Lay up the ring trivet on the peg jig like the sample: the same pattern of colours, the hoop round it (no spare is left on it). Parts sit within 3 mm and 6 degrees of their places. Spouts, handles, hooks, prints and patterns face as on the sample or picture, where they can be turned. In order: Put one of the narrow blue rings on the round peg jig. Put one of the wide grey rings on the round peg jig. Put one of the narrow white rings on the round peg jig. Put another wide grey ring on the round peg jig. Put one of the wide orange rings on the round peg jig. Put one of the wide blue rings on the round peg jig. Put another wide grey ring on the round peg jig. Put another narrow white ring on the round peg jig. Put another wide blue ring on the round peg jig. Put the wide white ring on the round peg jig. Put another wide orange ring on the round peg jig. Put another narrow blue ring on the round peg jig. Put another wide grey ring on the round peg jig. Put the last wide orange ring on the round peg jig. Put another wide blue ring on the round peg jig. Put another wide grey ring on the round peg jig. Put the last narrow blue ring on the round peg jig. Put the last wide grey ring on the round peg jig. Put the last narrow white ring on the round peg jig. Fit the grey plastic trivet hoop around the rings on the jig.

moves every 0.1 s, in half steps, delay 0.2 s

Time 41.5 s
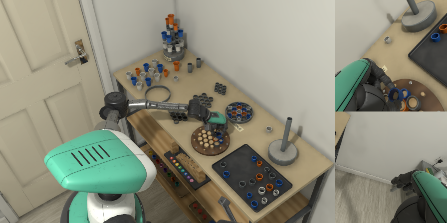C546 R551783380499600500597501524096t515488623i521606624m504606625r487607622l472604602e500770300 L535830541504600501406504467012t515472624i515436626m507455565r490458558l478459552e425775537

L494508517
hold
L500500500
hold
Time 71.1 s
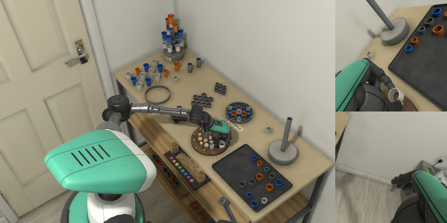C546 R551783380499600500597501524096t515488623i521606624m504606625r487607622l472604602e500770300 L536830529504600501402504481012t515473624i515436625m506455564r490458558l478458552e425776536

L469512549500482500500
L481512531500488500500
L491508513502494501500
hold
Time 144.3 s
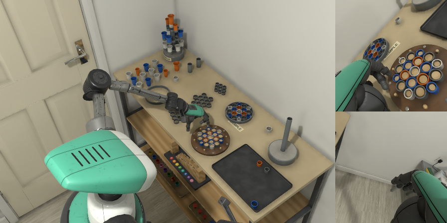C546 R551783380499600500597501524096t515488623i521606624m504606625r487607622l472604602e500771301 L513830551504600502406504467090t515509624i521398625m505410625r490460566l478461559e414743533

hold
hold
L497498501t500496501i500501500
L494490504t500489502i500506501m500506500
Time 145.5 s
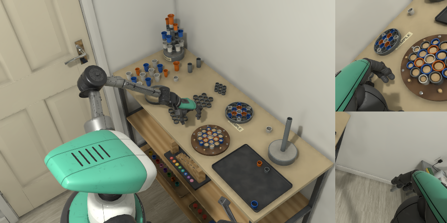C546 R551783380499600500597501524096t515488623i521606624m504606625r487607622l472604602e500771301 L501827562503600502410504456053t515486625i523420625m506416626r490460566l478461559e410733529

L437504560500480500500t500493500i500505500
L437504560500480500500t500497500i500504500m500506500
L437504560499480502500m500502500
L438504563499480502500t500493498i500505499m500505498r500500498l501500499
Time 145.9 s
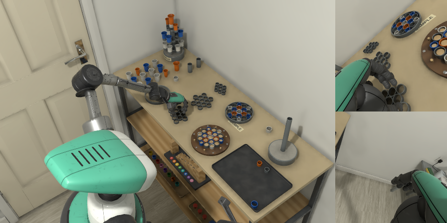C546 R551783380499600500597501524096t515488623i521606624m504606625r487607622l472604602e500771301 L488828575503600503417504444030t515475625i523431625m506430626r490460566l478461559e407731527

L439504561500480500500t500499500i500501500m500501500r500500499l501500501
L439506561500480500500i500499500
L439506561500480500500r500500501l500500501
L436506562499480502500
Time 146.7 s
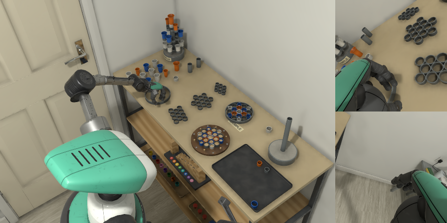C546 R551783380499600500597501524096t515488623i521606624m504606625r487607622l472604602e500771301 L462830601502600502437503422026t515474625i523433625m506432626r490460566l479461560e399739527

L472526526502480501500
L484520514502482501500
L492516507499488502500
L496510503500494500500
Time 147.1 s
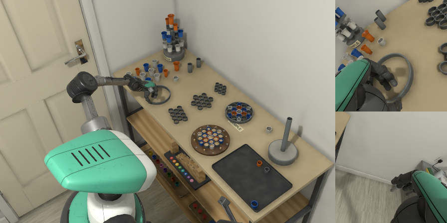C546 R551783380499600500597501524096t515488623i521606624m504606625r487607622l472604602e500771301 L454836608502600503448504414026t515474625i523433625m506432626r490460566l479461560e403740529

hold
hold
hold
L502504501t500496500i500502500m500503500
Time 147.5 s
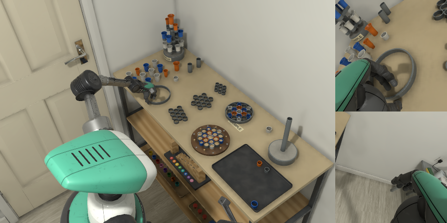C546 R551783380499600500597501524096t515488623i521606624m504606625r487607622l472604602e500771301 L454838609502600503452504412026t515474625i523433625m506432626r490460566l479461560e404740530

L503512504t500494500i500505500m500506500
L501516503t500494500
L499514502t500495500i500505500m500506500
L500512500t500495500i500505500m500506500
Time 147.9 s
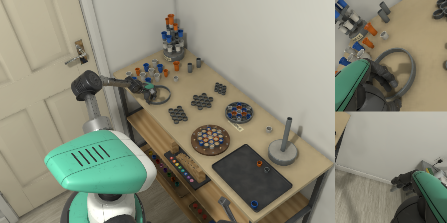C546 R551783380499600500597501524096t515488623i521606624m504606625r487607622l472604602e500771301 L454840610502600503452504412017t515469625i524437625m506437626r490460566l479461560e405742531

L500508500t500495500i500505500m500506500
L500504500t500495500i500505500m500506500
Lt500495500i500505500m500506500
Lt500495500i500505500m500505500
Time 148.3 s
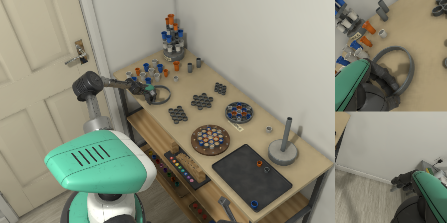C546 R551783380499600500597501524096t515488623i521606624m504606625r487607622l472604602e500771301 L454841610502600503452504412005t515463625i524442625m506444626r490460566l479461560e406743531

Lt500499500i500506500m500501499
Lt500490497i499503499m500505497r500500499l500500499
Lt501482493i498506497m499508495r500500497l501500497
Lt502476490i498508495m499511494
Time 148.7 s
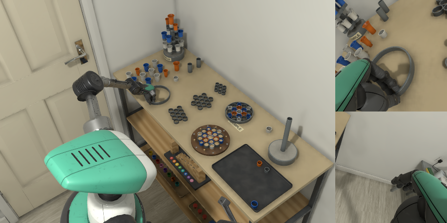C546 R551783379499600500597501524096t515488623i521606624m504606625r487607622l472604602e500771301 L454841610502600503452504412001t515463625i524446626m506446626r490460566l478461560e406743531

L500498500499498502500t502478491r500500497l501499497
L501488503493498505500r500500497l501500497
L503474504485500508500i498510496l500500498
L504458502483502507500r500500497l500500498
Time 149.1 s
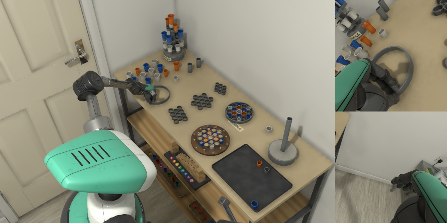C546 R551783380499600500597501524096t515488623i521606624m504606625r487607622l472604602e500771301 L454841610500600501453501412000t515460625i524445625m506446626r490460562l479460556e406743531

L505444498486502506500
L511428487491502505500r500499497l500499498
L523420471
L540438446500500500500
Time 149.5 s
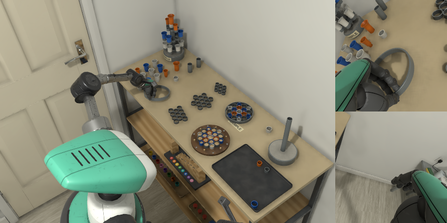C546 R551783380499600500597501524096t515488623i521606624m504606625r487607622l472604602e500771301 L455830609495600491452490413000t515460625i525445625m506446626r490460559l479460554e403742530

L556462427505500498500i497510496r500499498l500499498e515430474
L564484416506500496500
L566494412506500496500
L566500412506500496500t502480492r499498499
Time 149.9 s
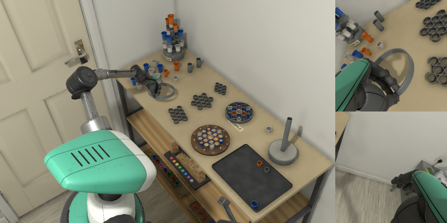C546 R551783379499600500597501524096t515488623i521606624m504606625r487607622l472604602e500771301 L465821595496600494452493413000t515460625i524445625m506446626r490459557l478459551e405728524

L568500411507500495500
L569500409505500494500
L569500409504500496500
L567500413507500495500
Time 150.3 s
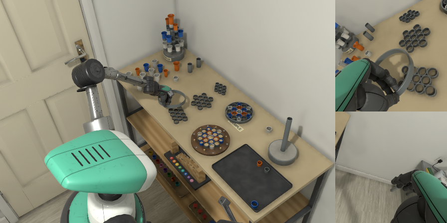C546 R551783379499600500597501524096t515488623i521606624m504606625r487607622l472604602e500771301 L480821576499600499451498413000t515460625i524445625m506446626r490457556l478459551e414718520

L567498413507500495500
L569498414507500495500
L569498414506500496500
L568500411506502496500
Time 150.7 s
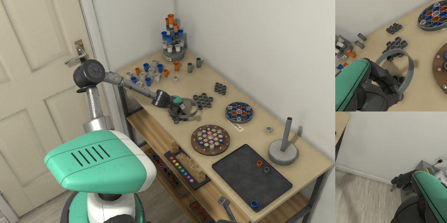C546 R551783380499600500597501524096t515488623i521606624m504606625r487607622l472604602e500771301 L494821558502600504451504413000t515460625i524445625m506446626r490457556l478459551e414723524

L568500411506502496500e539548535
L567504413506502496500e552556535
L564508416506500496500e563556531
L556518427507500495500e573538518
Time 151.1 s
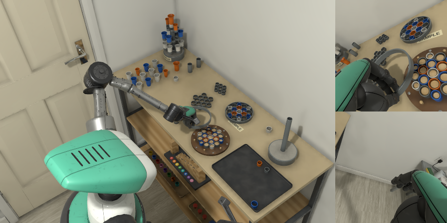C546 R551783380499600500597501524096t515488623i521606624m504606625r487607622l472604602e500770300 L508822540504600509450510414000t515460625i524445625m506446626r490457556l478459551e421733531

L547524441507500495500e581512502
L530530461504502496500
L515530478504502497500
hold
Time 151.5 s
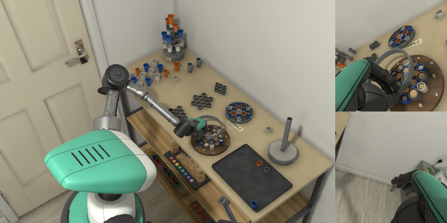C546 R551783379499600500597501524096t515488623i521606624m504606625r487607622l472604602e500771301 L518827528506599513451515414000t515460625i524445625m506446626r490457556l478459551e437737532

L498506499
hold
hold
L504504500496500503500
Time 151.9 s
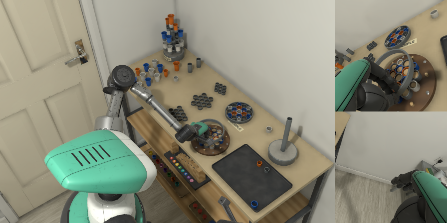C546 R551783380499600500597501524096t515488623i521606624m504606625r487607622l472604602e500771301 L518829527507599514450516415000t515460625i524445625m506446626r490457556l478459551e439738532

L508508497493500505500
L508510497492500507500
L508510497492500507500
L505512498
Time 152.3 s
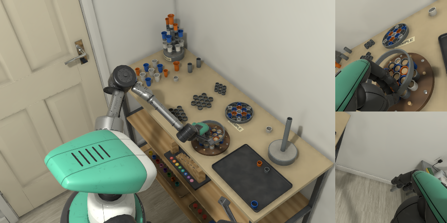C546 R551783380499600500597501524096t515488623i521606624m504606625r487607622l472604602e500771301 L520831526504599510450511414000t515460625i524445625m506446626r490457556l478459551e441738532

L503514499
L498514499
L496514498
L499514497
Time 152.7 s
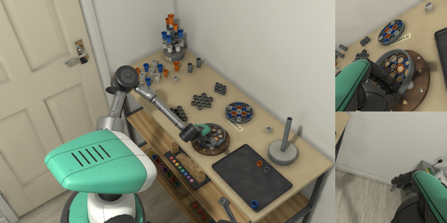C546 R551783380499600500597501524096t515488623i521606624m504606625r487607622l472604602e500771301 L520834526502600508450508414000t515460625i524445625m506446626r490457556l478459551e443738531

L499514497t503480491i497511495m499510495
L500510500
L500508500
hold
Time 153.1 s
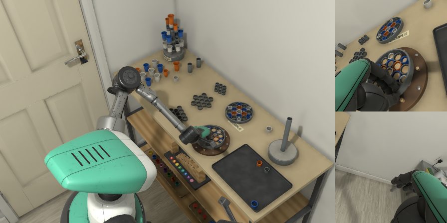C546 R551783380499600500597501524096t515488623i521606624m504606625r487607622l472604602e500771301 L520837526502600508450508414000t516460624i523445625m506446626r490457556l478459551e445739531

hold
hold
L498502499t502485494i499508497m500508496
Lt501495498i500503499m500503499
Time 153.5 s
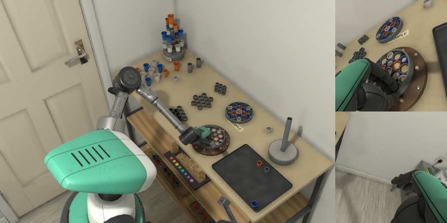C546 R551783379499600500597501524096t515488623i521606624m504606625r487607622l472604602e500771301 L520837526502600508450508414000t515460624i523445625m505446626r490457556l478459551e445739531

Lt500501500i500499500m500499500
Lt500501500i500498500
Lt500501500i500497500m500498500
Lt500501500i500497500m500498500
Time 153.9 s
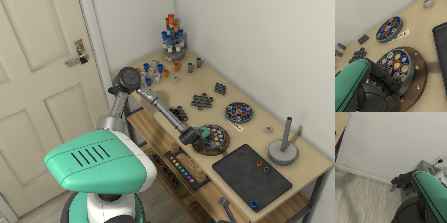C546 R551783379499600500597501524096t515488623i521606624m504606625r487607622l472604602e500771301 L520837525503600508450508414003t515462624i523444625m506445626r490457556l478459551e445739531

L500494500t500503500i500495501m500496500
L500484500i500495501m499496500
L500472500m500496500r500501502l500501501
L498466499t500502500i500501500r500502504l500501503
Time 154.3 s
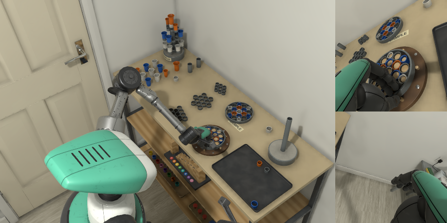C546 R551783380499600500597501524096t515488623i521606624m504606625r487607622l472604602e500771301 L520836525502600508450508414009t515465624i523440625m505441626r490457556l478459551e444739531

L500466500i500501500r500501503
L500474500m501500499r500501506l501501505
L500484500
Lr500500504
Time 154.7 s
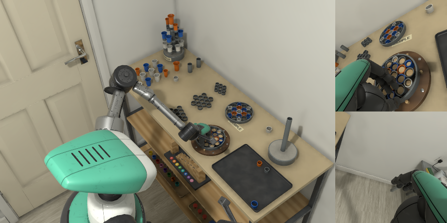C546 R551783379499600500597501524096t515488623i521606624m504606625r487607622l472604602e500771301 L520829525503600508450508414012t515467624i523440626m506439626r490459560l478460555e440737532

Lr500500502l500500502
Lr500500502
L500496500t500503500i500497500m500497500l500500502
L499482497t500509500i500492500m500492500l501500501
L498462495t500513500i500487500m500487500r500501501e484484497
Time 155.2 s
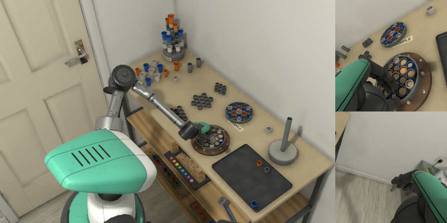C546 R551783380499600500597501524096t515488623i521606624m504606625r487607622l472604602e500771301 L520829525502600508450508414013t515467624i523439626m506439625r490459565l478461559e440737532

L493440488t500516500i500484500m500484500e473478496
L486424475t500516500i500484500m500484500
L475420456
L466422443499500502500
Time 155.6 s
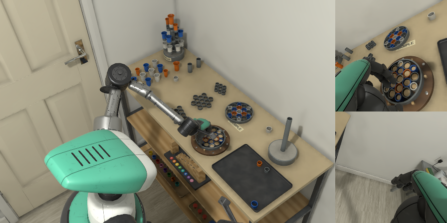C546 R551783380499600500597501524096t515488623i521606624m504606625r487607622l472604602e500770300 L518817523503600508450508414048t515484625i523421626m506421625r490460566l479461559e435734531

L464430438
L465440440t500501500
L471456450
L480468463
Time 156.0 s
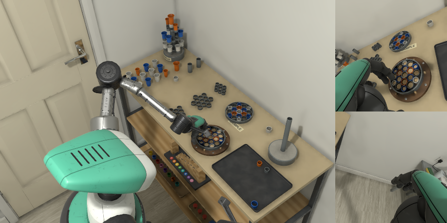C546 R551783379499600500597501524096t515488623i521606624m504606625r487607622l472604602e500770300 L511803511503600508450508414059t515490624i523416626m506416625r490460566l479461559e428730530

L489484481
L496494494
hold
hold
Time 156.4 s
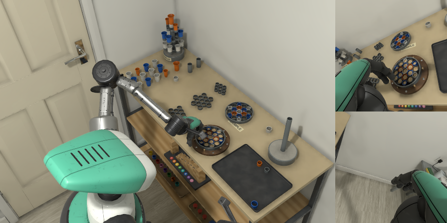C546 R551783379499600500597501524096t515488623i521606624m504606625r487607622l472604602e500770300 L508799506502600508450508414060t515491624i523416626m506416625r490460566l479461559e428728528

hold
hold
hold
hold
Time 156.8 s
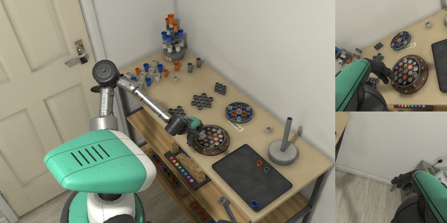C546 R551783380499600500597501524096t515488623i521606624m504606625r487607622l472604602e500770300 L509799506502600508450508414060t515491624i523416626m506416625r490460566l479461559e428728528

hold
hold
hold
hold
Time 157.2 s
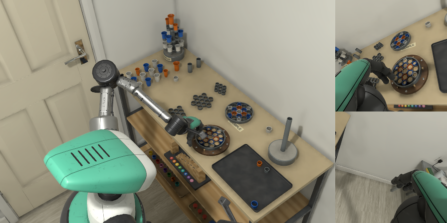C546 R551783380499600500597501524096t515488623i521606624m504606625r487607622l472604602e500770300 L509799506502600508450508414060t515491624i523416626m506416625r490460566l479461559e428728528

done
